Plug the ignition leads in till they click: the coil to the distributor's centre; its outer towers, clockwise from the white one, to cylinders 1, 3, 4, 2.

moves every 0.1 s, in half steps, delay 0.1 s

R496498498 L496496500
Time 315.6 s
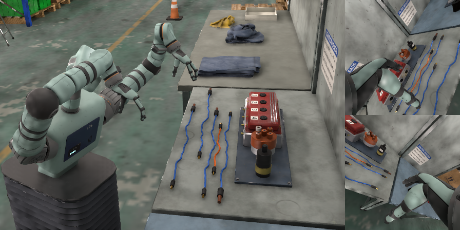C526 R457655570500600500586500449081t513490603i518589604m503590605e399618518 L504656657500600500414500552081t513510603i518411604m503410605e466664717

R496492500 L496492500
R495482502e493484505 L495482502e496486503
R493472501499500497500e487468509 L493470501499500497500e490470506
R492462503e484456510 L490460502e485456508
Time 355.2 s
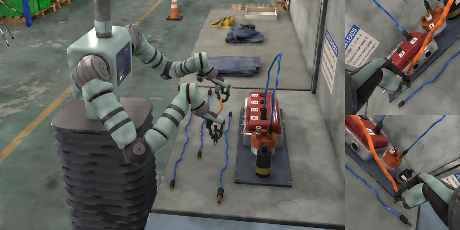C526 R532690588500600501598500480004t514526604i515549605m506538553e460678546 L548690671500600498401500515003t513471604i514449605m506462553e486676732

R524466456530514486500 L504466428467486499500
R526472462530514486500 L508470435465486498500
R526476466529514487500 L513476439465484498500
R529480470529514487500 L517478444465486498500
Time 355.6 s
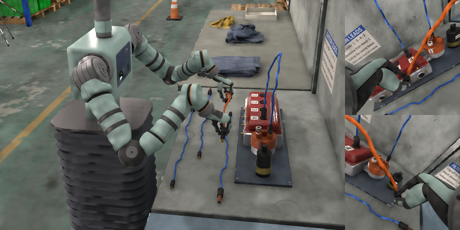C526 R539681579512596526595496468004t514527604i515549605m506538553e456677540 L550682653503596471400504503003t513471604i514449605m506462553e489680719

R531486473530514486500 L522482446466486496500
R535490475528514485500 L530486448466486496500
R538492474528516485500 L536490451465486498500
R538496477529516487500 L544494453465486498500
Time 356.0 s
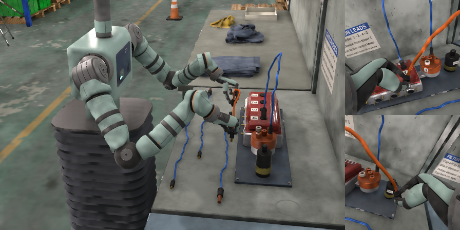C526 R546679574523588542591495459004t514527604i515549605m506538553e454678540 L555679642508587451400505493003t513471604i514449605m506462553e490682712

R540498478529514487500 L548496453466484496500
R546500480530514486500 L553500448466484496500
R549504487530514486500t503514495i501486495m500500499 L556502441468486497500
R557508497524512487500 L555506431474490498500e529478456
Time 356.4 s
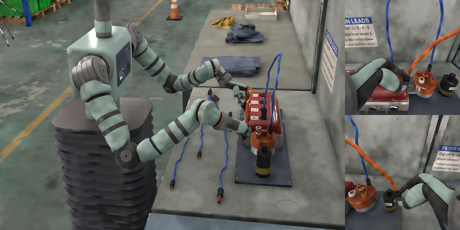C526 R557678569536574557586498448004t514526604i515549605m506538553e455680543 L567679630515571431402502480003t513471604i514449605m506462553e490683703

R562510511519510489500 L549512428483494498500e542466465
R555512528512508495500 L537514436e542462470
R541516538504504497500 L523514445t503484495e533466470
R527512536 L513512457e525472477
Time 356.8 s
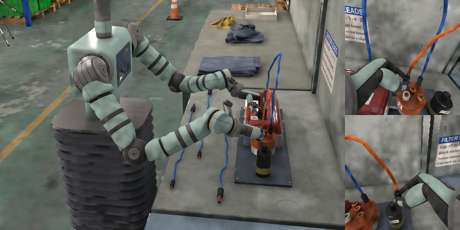C526 R570681571545561565582501442004t515527604i513550606m506538552e461680550 L578681614519561423403500476003t513471604i514449605m506462553e498676694

R517506529 L505508471e521476486
R507502517 L500502487e514484494
hold
hold
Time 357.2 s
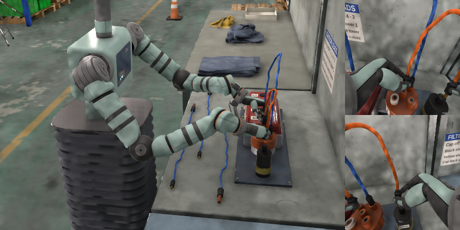C526 R575684577546561564581500442004t516527604i513550606m506538552e464680555 L580683607520561423403500475003t514471605i514449605m506462553e502672691

Rt500512496i503485494
hold
hold
hold
